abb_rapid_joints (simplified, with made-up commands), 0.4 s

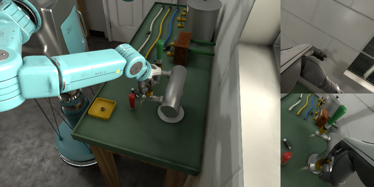R joints 122 68 -129 114 99 -36 -10, 460 -265 202, 0 -1 -100, 66 75 -1, 7, tips 17 31 107, 18 61 108, 6 45 63. L joints 77 7 -29 123 30 -102 108, 486 -3 551, 36 -86 -35, -92 -38 -1, 96, tips 15 12 123, 21 -106 124, 4 -106 125. Torso joints 337. Base. Camera 453 -746 704, -4 68 -74, 100 4 -2
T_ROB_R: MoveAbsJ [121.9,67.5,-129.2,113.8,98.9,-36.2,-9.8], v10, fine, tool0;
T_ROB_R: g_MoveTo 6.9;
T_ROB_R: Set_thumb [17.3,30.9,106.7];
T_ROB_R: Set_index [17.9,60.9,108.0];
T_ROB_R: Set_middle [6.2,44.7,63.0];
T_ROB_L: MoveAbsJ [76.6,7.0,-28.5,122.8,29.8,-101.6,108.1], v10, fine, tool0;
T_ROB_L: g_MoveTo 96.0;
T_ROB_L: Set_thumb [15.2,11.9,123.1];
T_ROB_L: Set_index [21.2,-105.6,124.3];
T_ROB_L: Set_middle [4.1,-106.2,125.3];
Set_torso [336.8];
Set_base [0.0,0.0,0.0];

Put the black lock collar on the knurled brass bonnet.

T_ROB_R: MoveAbsJ [112.5,69.3,-117.2,126.3,57.2,-52.5,55.7], v150, fine, tool0;
T_ROB_R: g_MoveTo 0.0;
T_ROB_R: Set_thumb [16.8,34.0,104.6];
T_ROB_R: Set_index [19.3,53.5,104.7];
T_ROB_R: Set_middle [6.2,44.2,63.6];
T_ROB_L: MoveAbsJ [76.8,7.0,-28.4,122.7,29.8,-101.8,108.1], v10, fine, tool0;
